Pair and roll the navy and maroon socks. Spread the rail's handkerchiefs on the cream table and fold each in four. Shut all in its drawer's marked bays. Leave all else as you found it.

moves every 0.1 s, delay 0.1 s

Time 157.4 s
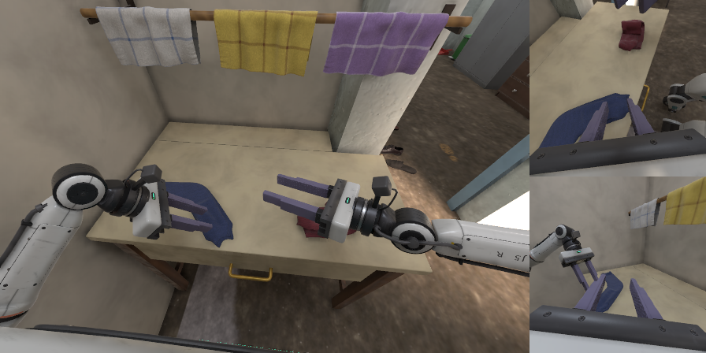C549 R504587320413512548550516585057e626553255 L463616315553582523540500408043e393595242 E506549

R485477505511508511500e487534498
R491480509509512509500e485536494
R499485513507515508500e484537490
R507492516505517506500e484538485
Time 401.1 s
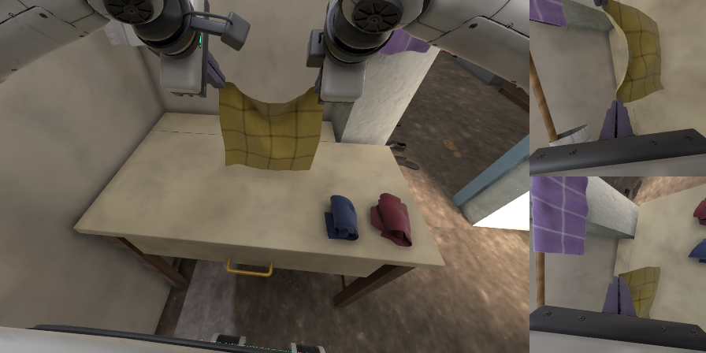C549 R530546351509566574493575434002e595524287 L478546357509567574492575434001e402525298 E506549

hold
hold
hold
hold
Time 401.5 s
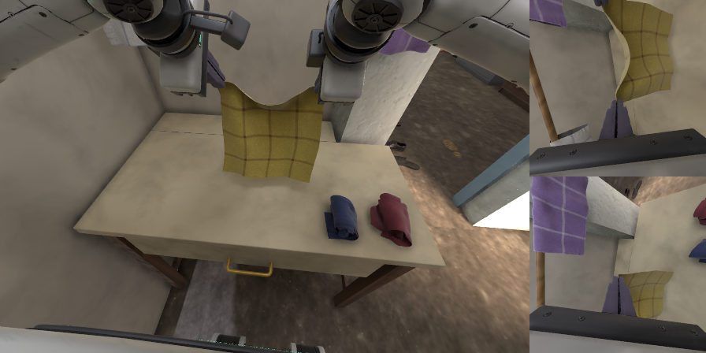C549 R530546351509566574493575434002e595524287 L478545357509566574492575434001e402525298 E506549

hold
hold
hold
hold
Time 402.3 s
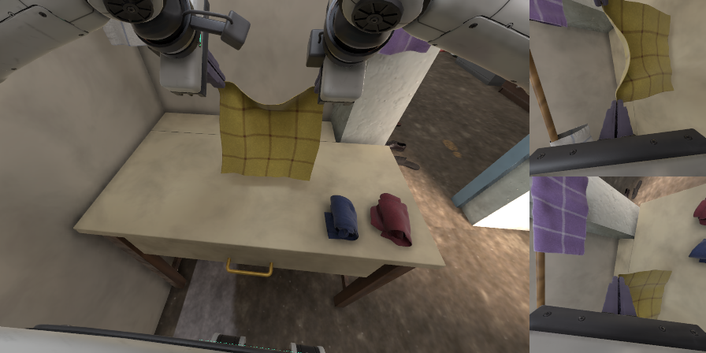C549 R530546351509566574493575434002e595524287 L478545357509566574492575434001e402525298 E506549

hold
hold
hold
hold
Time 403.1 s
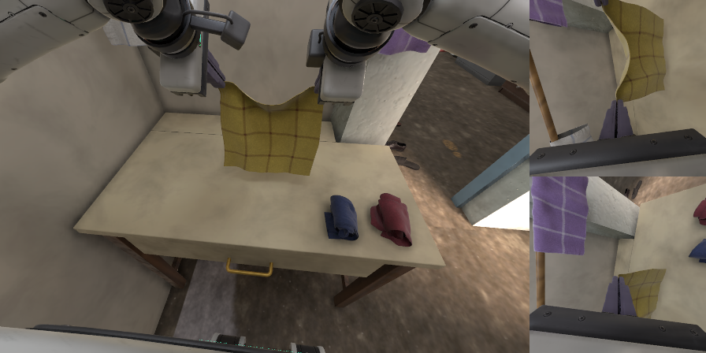C549 R530546351509566574493575434002e595524287 L478545357509566574492575434001e402525298 E506549

hold
hold
R505500506499500500500 L502500507499499500500
R509501513498500500500 L503501514498499500500
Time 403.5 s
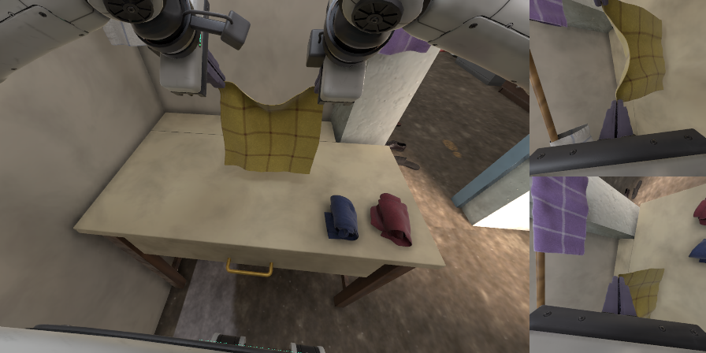C549 R530546351509566574493575434002e595524287 L478545357509566574492575434001e402525298 E506549

R511504516498500501500 L504503517498500500500
R510505516498500501500 L504505517498500500500
R510505516498500500500 L504506517498500500500
R509507516498500500500 L504508517498500500500
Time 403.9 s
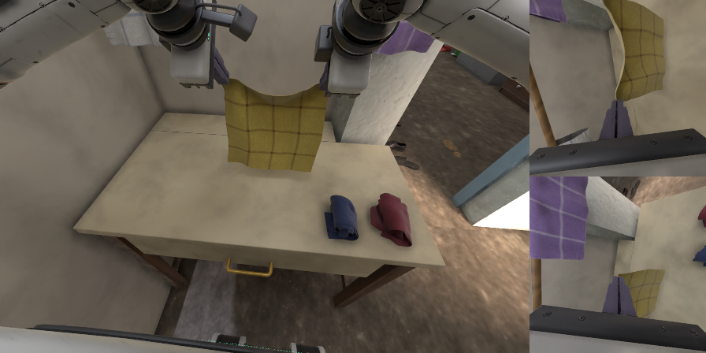C549 R535547358508569572493573432002e597525287 L480546364508569572493572432001e405525300 E506549

R509510516497500501500 L505510516498500500500
R508512515497500501500 L504512515497500500500
R506513514497500501500 L504513514497500500500
R505514513498500500500 L503515513498500500500
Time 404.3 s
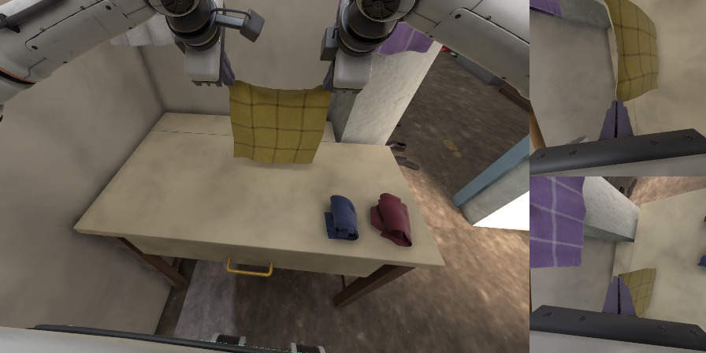C549 R539551364508572569492569429002e597528287 L481551371508572569492570429001e409527302 E506549

R503519512498500500500 L502519512498500500500
R501523509498500500500 L501523509498500500500
R499524502498500500500 L500524502498500500500
R499523494 L500523494e495506498
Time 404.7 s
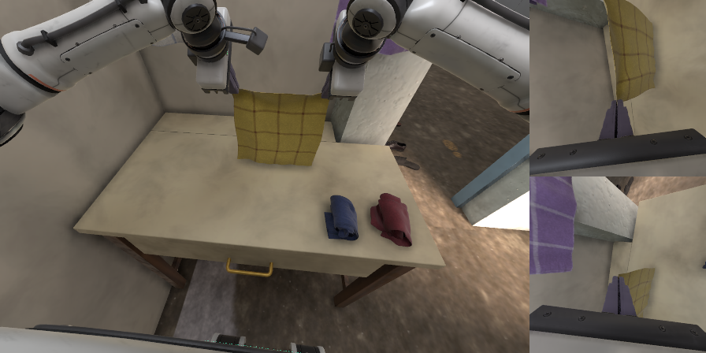C549 R540559370507574566492567426002e596531287 L482559376507574567492567426001e411530303 E506549

R499522486499500500500e508509497 L499522486499500500500e492507497
R498522480498500501500e509507495 L498521480498500500500e490509496
R498522477 L497522477
R497523475498500500500 L497523476498500501500
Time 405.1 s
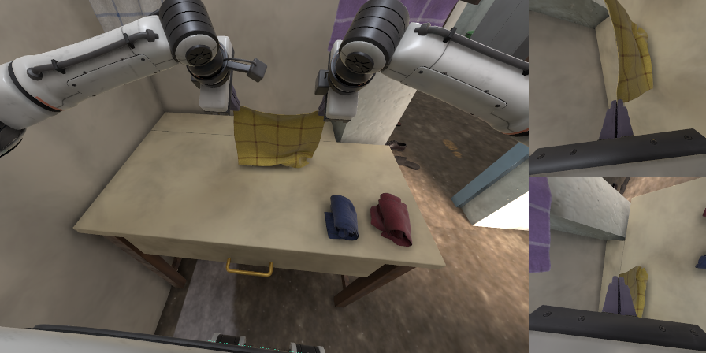C549 R539569364507575565491566425002e599536286 L482569371508575565493566425001e408534302 E506549

R498522476497500500500 L498523477497500501500
R498522478 L498522478
R498522479498500500500 L498522478498500500500
R497522479497500500500 L498522478497500500500
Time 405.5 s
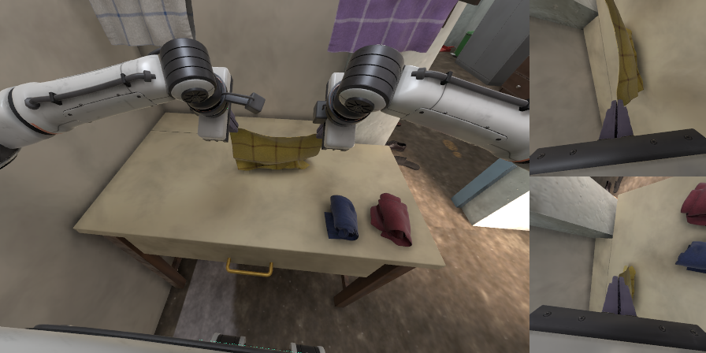C549 R538579354507577563491564423002e602541284 L481579361507577563492564423001e404539300 E506549

R497523478497500500500 L498522478497500500500
R498522478497500500500 L497522479497500501500
R498521478497500500500 L497522479497500501500
R498521478497500500500 L498521478497500500500
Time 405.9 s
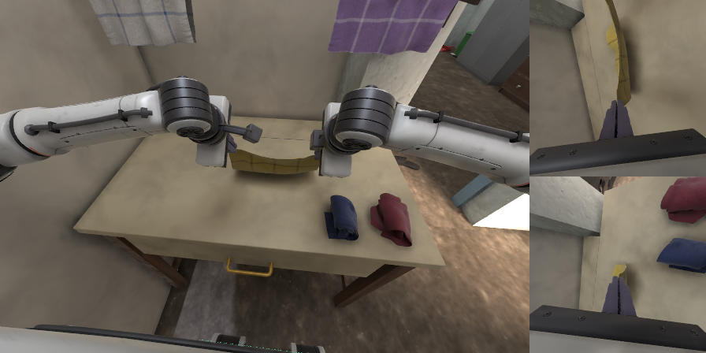C549 R537589344507579561491561421002e604546282 L480589351507579561492561421001e402543298 E506549

R498521478 L498521478498500500500
R497520479498500500500 L498521479498500500500
R497520479497500500500 L498520479497500500500
R498520480497500501500e500507497 L498520479497500501500
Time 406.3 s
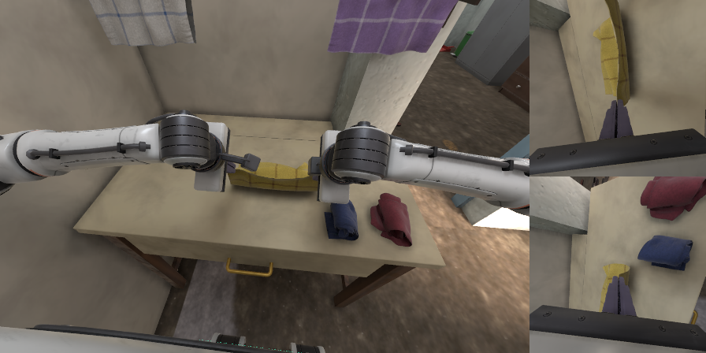C549 R536598335507581558491558419002e605551280 L479598342507581558492558419001e400548296 E506549

R498519480497500501500 L498519480497500501500e499506498
R498519481497500500500 L499518481e499505498
R498518481 L499518481498500500500
R498517481498500500500 L498517482497500500500
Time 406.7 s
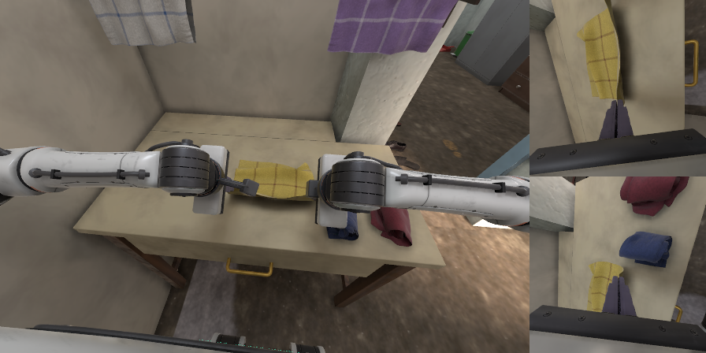C549 R535607326506584555491555417002e605554279 L478606333506583555491556417001e399551294 E506549

R498516482497500500500 L498516482
R498515483 L498515483498500500500
R498514484498500501500 L498514484498500500500
R498513484 L498513484498500501500
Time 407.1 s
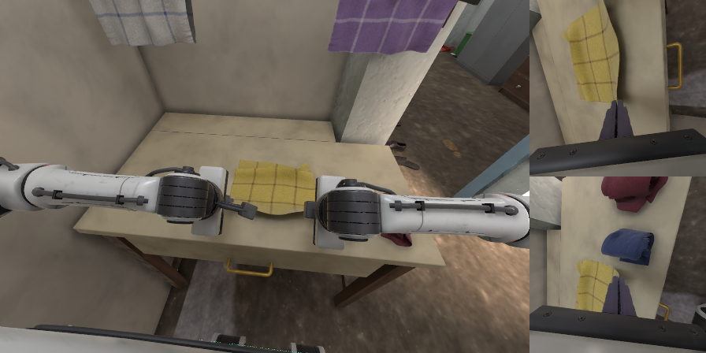C549 R534614318506585552491553416002e605559277 L477614325506585553491553416001e398555293 E506549

R499512485498500500500 L499512485498500500500
R499511486 L499511486498500500500
R498510487498500500500 L498510487
R498508490 L499508489499500500500
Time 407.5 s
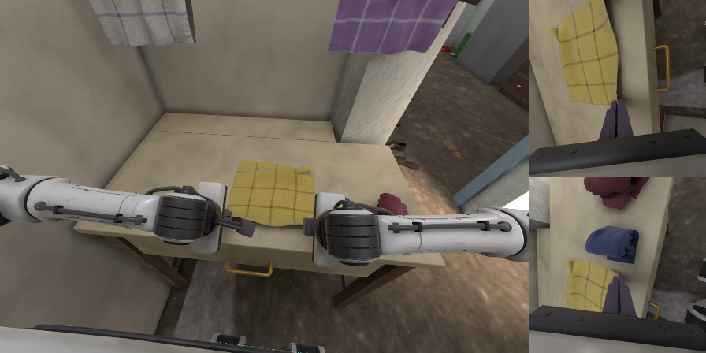C549 R533619312506586551490551414002e605562276 L477618319506586551491551414001e398558291 E506549

R499505494 L500505494
hold
hold
R500499500
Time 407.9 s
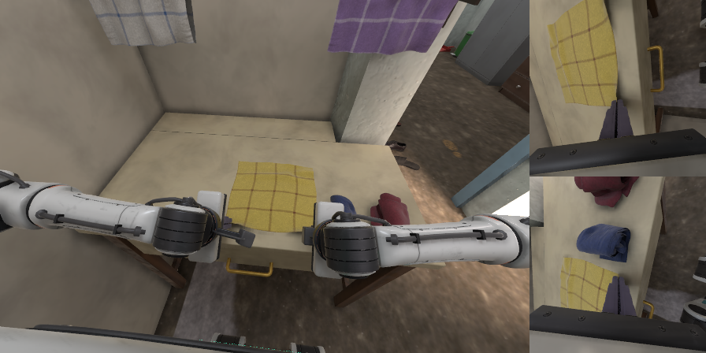C549 R533621308506587549490550414002e604564275 L476621315506587550491550414001e398560291 E506549

hold
R500500500 L500500499
R500501498 L499500497
R500502495 L498501494
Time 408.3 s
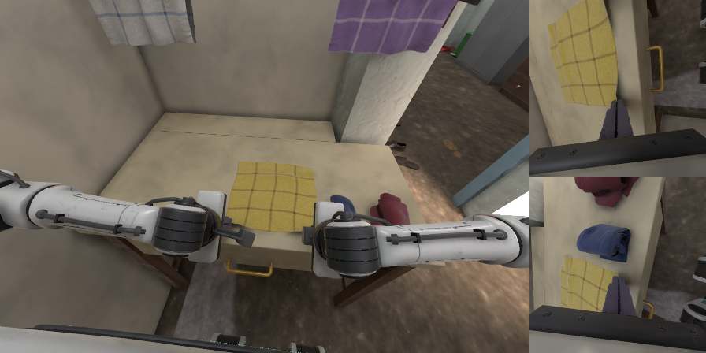C549 R533621308506587549490550414002e604564275 L476621315506587550491550414001e398560291 E506549

R500502493 L497502492500500501500
R500501494 L498502492500501501500
R500501496 L499501496
hold
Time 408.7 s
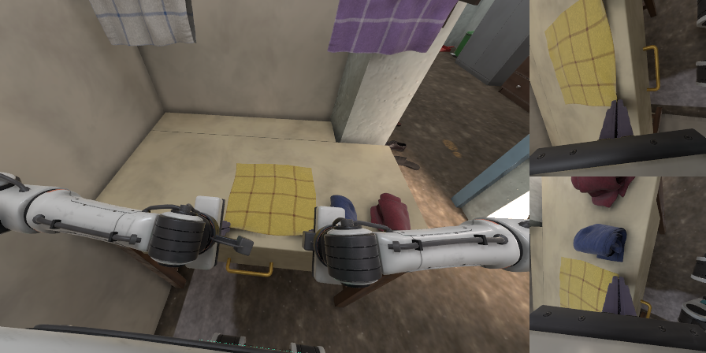C549 R533622306505587550490550414002e604565275 L475622312506587550490550414001e397561290 E506549

hold
hold
R500499499500500500510 L500500499500500500510
R499499499500500500514 L500499499500500500514
R499498499 L500498498
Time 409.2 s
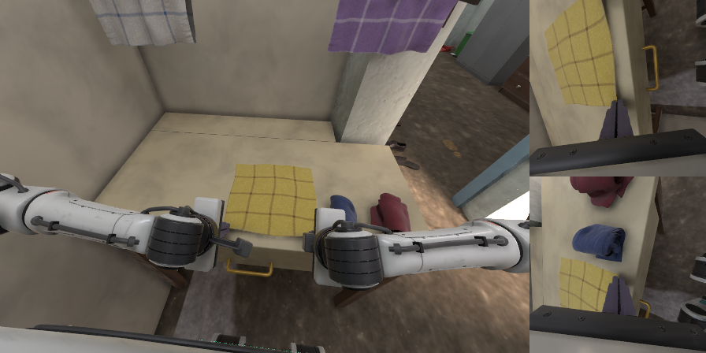C549 R533622305506587550490550414002e604565275 L475622312506587550490550414001e397561290 E506549

R500498498500500500520 L501498499500499500520
R499498498 L501498499
L500499499
L500499499
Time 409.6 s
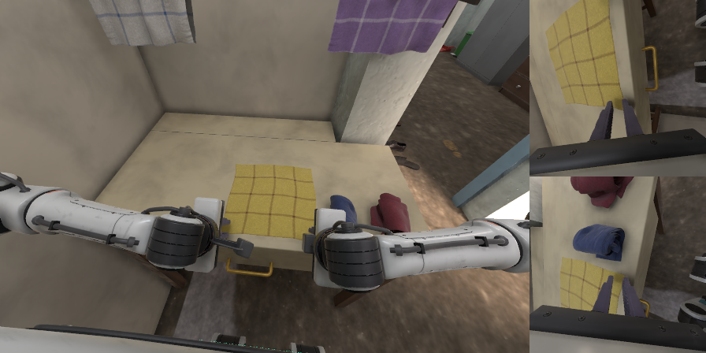C549 R532621305505587550490550414022e604565275 L475621311505587550491550414021e398561290 E506549

hold
hold
hold
R500496498 L499497499499500500500
R500493496499500500504 L499493498498501500503
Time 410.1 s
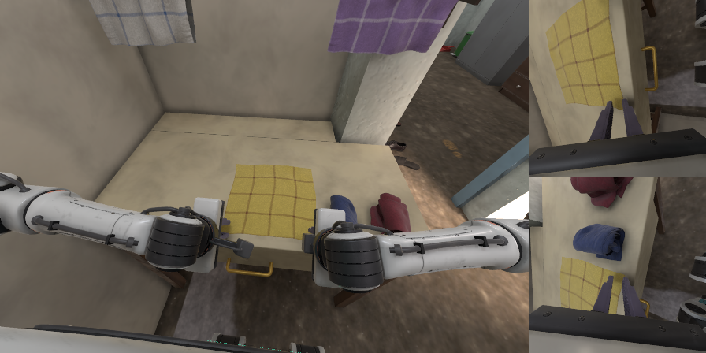C549 R532621304506587550490550414022e604565275 L475621311505587550491550414021e398561290 E506549

R500491497498500500500 L499491497498501500500
R500490498498500500506 L500491497498500500506
R500490498498500500500 L500490498498500500500
R500489499497500500500 L500489499497500500500
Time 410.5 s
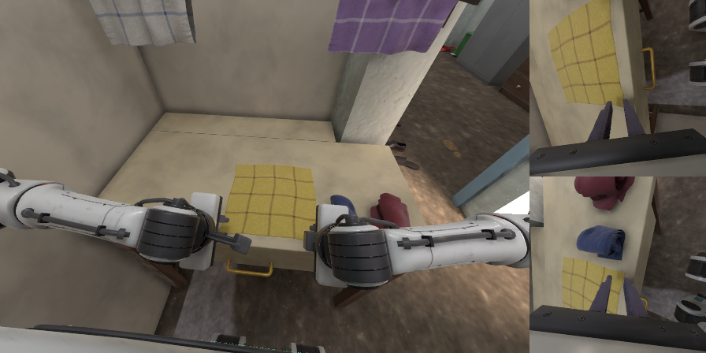C549 R532617303505588547490548413028e604564276 L475617310506588547490547412027e397559291 E506549

R500488502496499502500 L500489503495501499500
R500488508495499504500 L501489508494501497500
R502488519494499505500 L503488518493501496500
R503488529493498506503e514483496 L504487529492502496500e492483499
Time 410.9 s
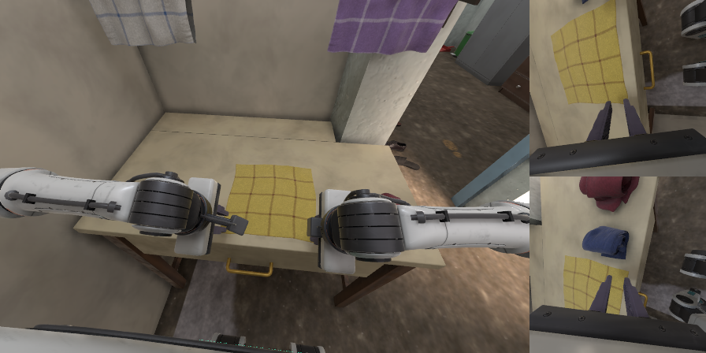C549 R532612306501591541490541409028e605560276 L475612312509591540490541409027e395555291 E506549

R504487539493497507500 L505487539491503495500e495483501
R505488545493498507500 L505488545491502494500
R505491546493498507500 L505491546492502495500
R504494544493498506503 L506494544492502496500
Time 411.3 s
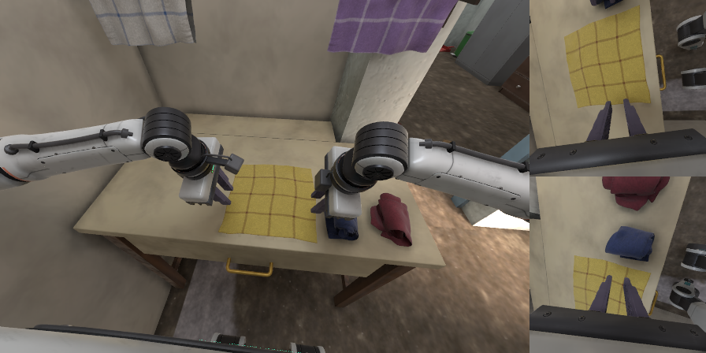C549 R534606323491595530489529405030e610554275 L477606330517595526490528405027e394548291 E506549

R504498540493499504500 L505498540492501497500
R504501537493500502500 L504501537493500499500
R504503535493500501500 L503504535494500501500
R505504533494500501500 L503505533494500501500
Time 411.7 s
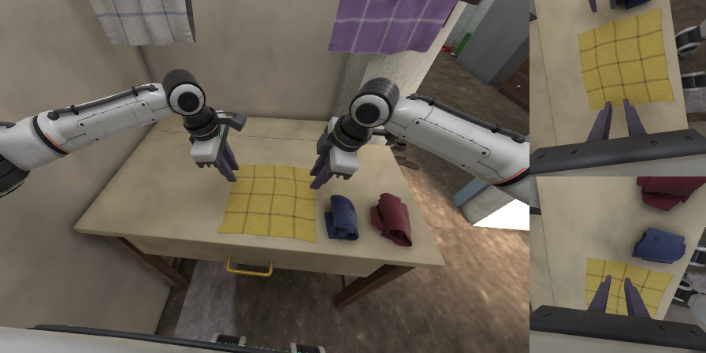C549 R536605340485597519489517402031e605552280 L480606347520597514489516402027e402548297 E506549

R504505531494500500500 L503506532494500501500
R503506530494500500500 L502506531494500501500
R503508529495501500500 L502507528495499501500
R504508526496501500500 L503508526495499501500
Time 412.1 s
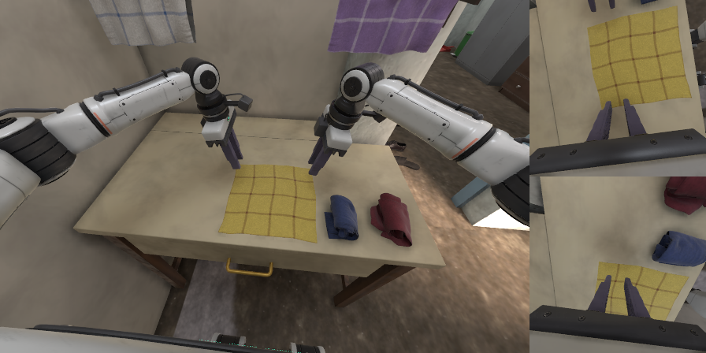C549 R538608354484598508489506401031e594550287 L481608361519598504488506401027e415547303 E506549

R503508523496500500500 L502508523496500501500
R503508519497500500500 L501507519497500501500
R502504511 L500505511
R501501504500501500500
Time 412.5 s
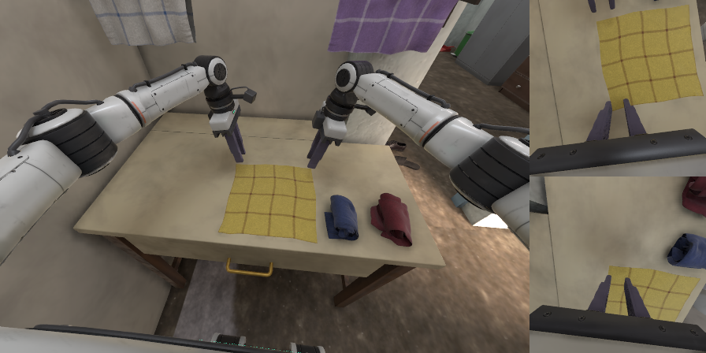C549 R539611363483598502489500401031e580548292 L483612370518598497488499401027e431546307 E506549

hold
hold
hold
hold
R500503501500500498500 L499503501500499501500
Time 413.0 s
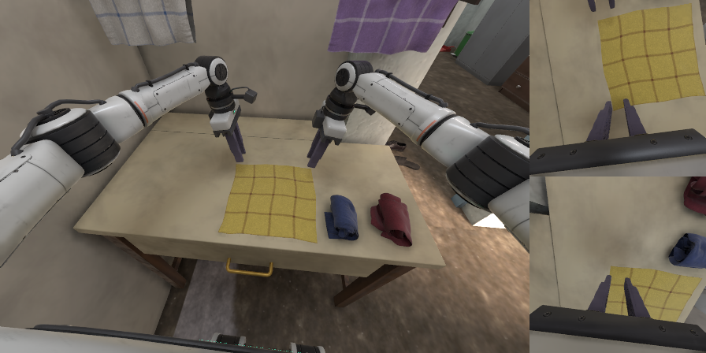C549 R539611363483598502489500401031e579548293 L483612370517598498488500401027e432546307 E506549

R500507503500500497500 L498506502500499503500
R498509504500500496500 L498509502501500504500
R499511504499500495500 L498510502501500504500
R498512504499500495500 L498512501500500504500
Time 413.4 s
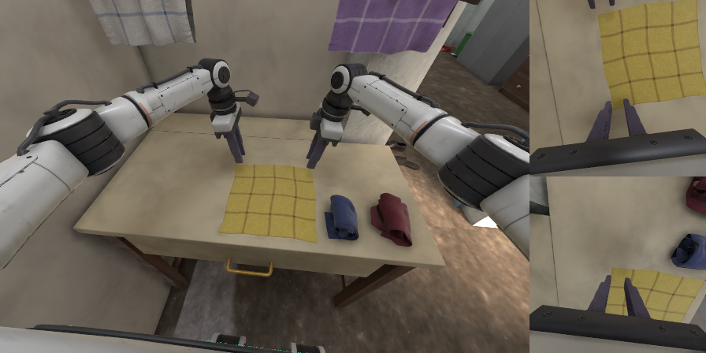C549 R538614364487599502489500401031e576548293 L482614371514599498489500401027e434546307 E506549

R498512503500500495500 L498512501501500505500
R500513502500500495500 L499512501501500506500
R500512501500500495500 L500511500501500505500
R499510501500500495500 L499510500501500505500
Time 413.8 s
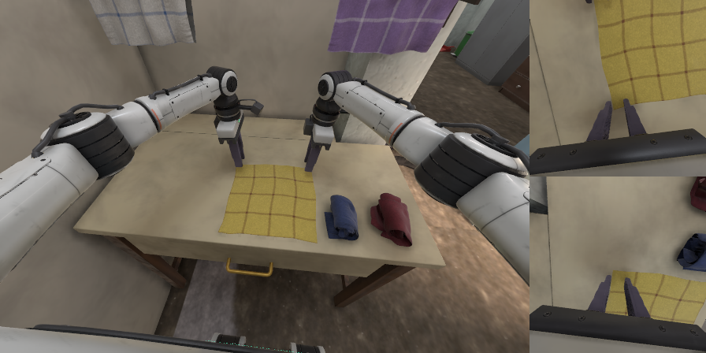C549 R538619366494600501489500401031e567548295 L481619371506600499489500401027e438548308 E506549

R500508500500500495500 L500508500500500505500
R500504500
R500501500500500499500 L500501501
hold
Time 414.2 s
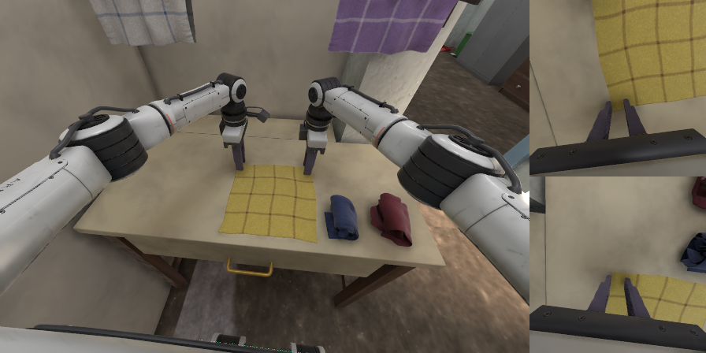C549 R538623366500600500489500401031e562549295 L481623371500600499489499401027e442549307 E506549

R500500500
hold
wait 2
R500501500 L500502499
R500502500 L500503499
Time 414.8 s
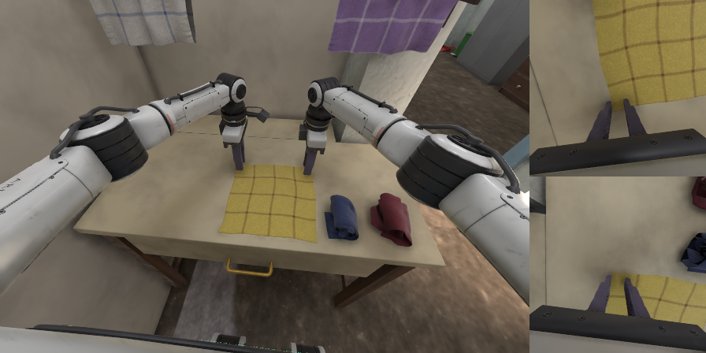C549 R538623366501600500489500401031e562549295 L481623371500600500489500401027e442549307 E506549

R500503500 L500503500
R500503500
R500502500 L500502500
R500502500 L500502500
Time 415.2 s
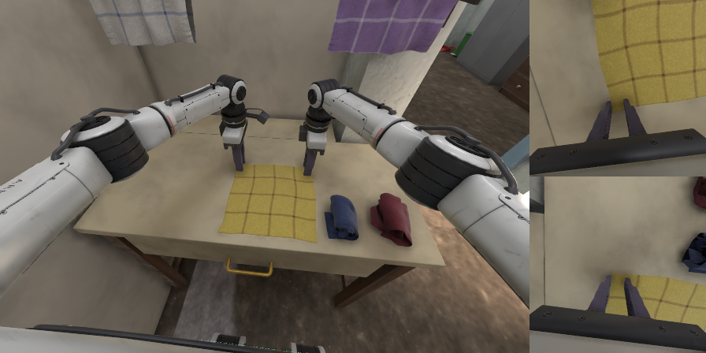C549 R538624366501600500489500401031e562549295 L481624371500600500489500401027e442549307 E506549

R499502500 L500503500
R499502500
R500502500 L500502500
R500503500 L500503500
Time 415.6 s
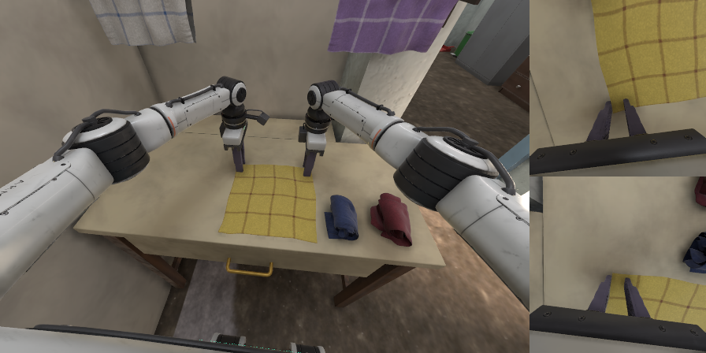C549 R538625366501600500489500401031e561549295 L481625371500600500489500401027e443550307 E506549

R500503500
R500503500500500500497 L500504500
R500501501 L500501501
L500501500
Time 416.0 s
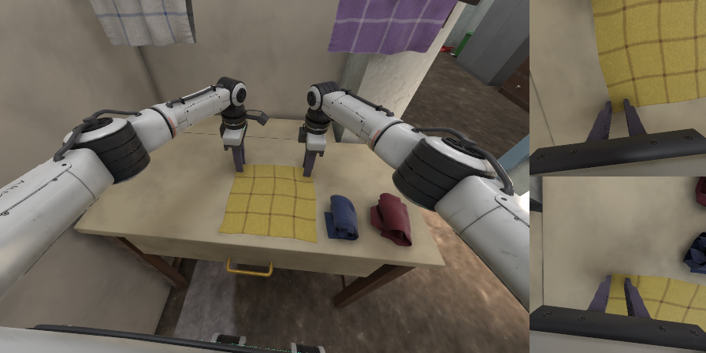C549 R538625366501600501489501401031e561550295 L481625371500600500489500401027e443550307 E506549

R500501500500500500508
hold
hold
hold
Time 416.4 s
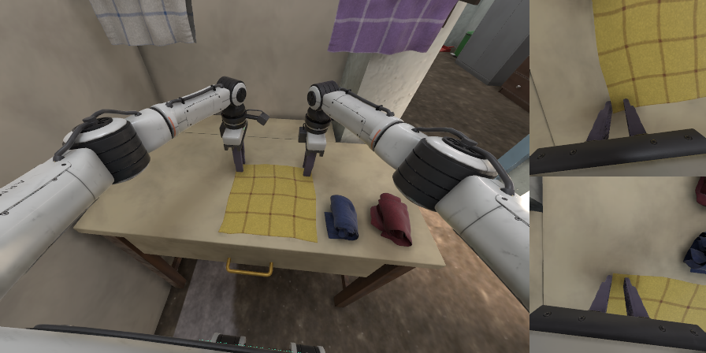C549 R538625366501600500489501401028e561550295 L481625371500600500489500401027e443550307 E506549

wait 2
R500502500500500500491 L500502500500500500493
R500502499 L500502499
R500502498500500500490 L500502498500500500490
R500502498500500500493 L500502497500499500490
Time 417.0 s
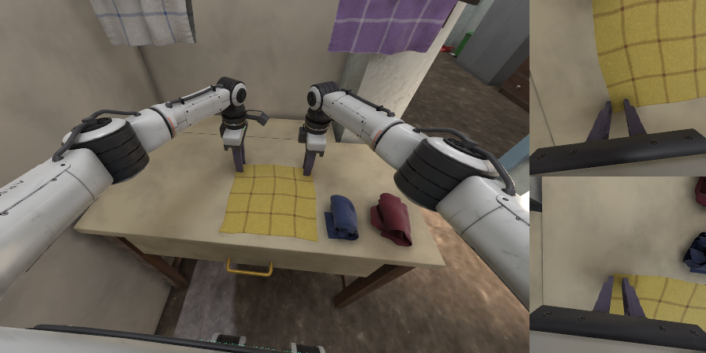C549 R538625366501600500489501401019e561550295 L481625371500600500489500401020e442550307 E506549

R500502498499500500491 L499502498500499500491
R500502498500500500494 L499502498
R500502498500500500495 L500502498500500500495
R500502497 L499502497
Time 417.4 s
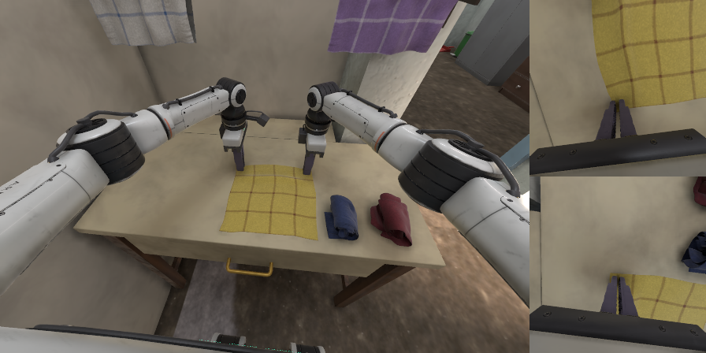C549 R538625365501600501489501401000e563550295 L481625370500600500489500401000e440550307 E506549

L499502498
R500502498
hold
hold
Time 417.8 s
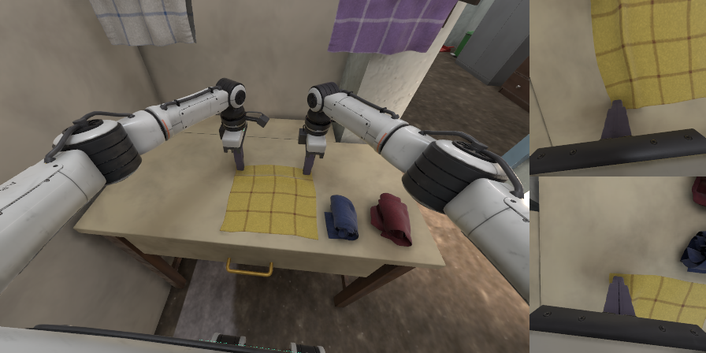C549 R537625364501600501489501401000e565551294 L481625370500600500489501401000e439550307 E506549

hold
R501498499499501500508 L499498499499500500508
R500493499499501500515 L499493498499501501515
R499489498 L500489498
R499488494500500501528 L500488494500500500522
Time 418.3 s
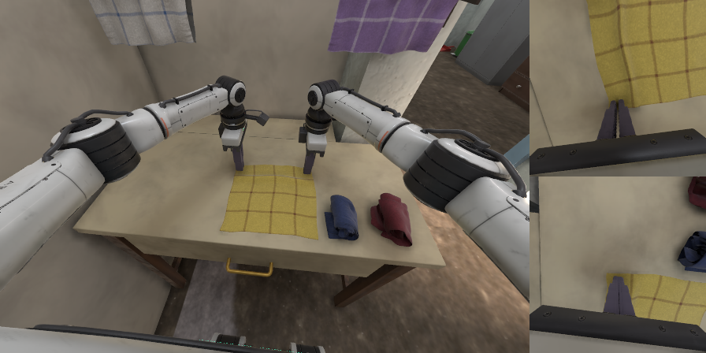C549 R537623364501600500488500401003e565550294 L481623369500600500489499401014e439550307 E506549

R499489484 L499489485
R499491474500500500512 L497491476500500500512
R498493463 L497493466
R498494457499500500508 L497494459499500500508
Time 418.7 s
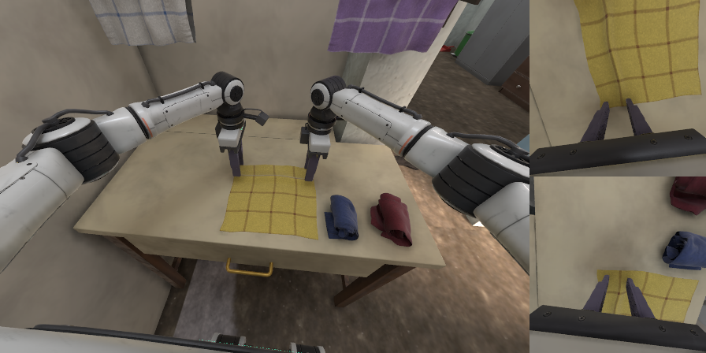C549 R537618355500600501488501401040e576551293 L480618361500600500489500401040e430549307 E506549

R498496456e532506488 L497496458e470501492
R498498461e525504489 L497498463
R499500476 L498499478
hold
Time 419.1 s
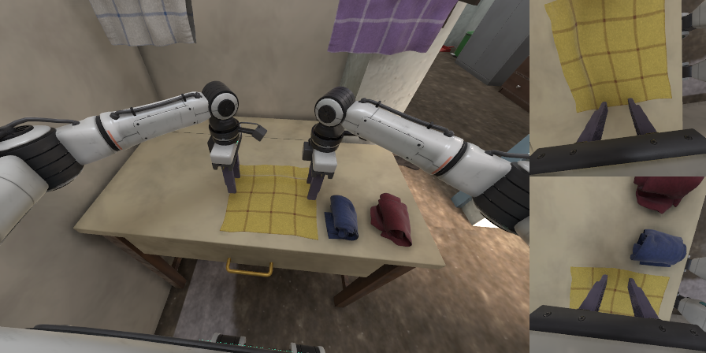C549 R536617338500600500488500401048e590555287 L479617344500600500489500401048e417550303 E506549

hold
hold
hold
hold
R500505501 L500505500
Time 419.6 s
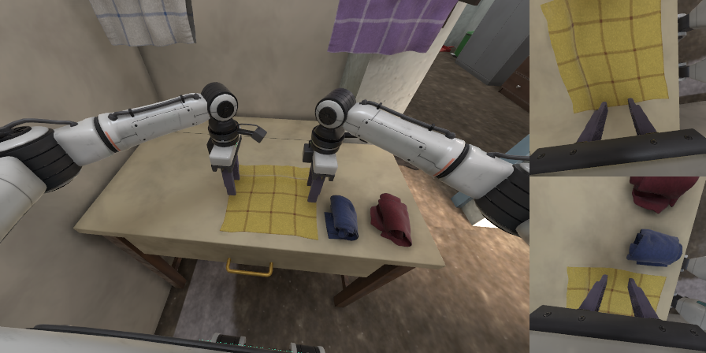C549 R536617337500600499488499401048e591555287 L479617344500600499489499401048e416550303 E506549

R501509502 L501510499
R502512502 L501512499501500500500
R502513502501500500500 L501512500
R501511502 L500511500
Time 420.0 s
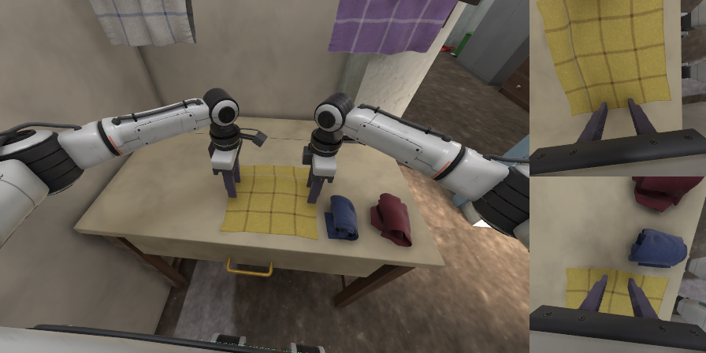C549 R536620338500600499488499401048e591556287 L479620343500600500489500401048e416552303 E506549

R500508501 L501509500
R500506500 L500506500
R500505500 L500505500
R500504500 L500504500
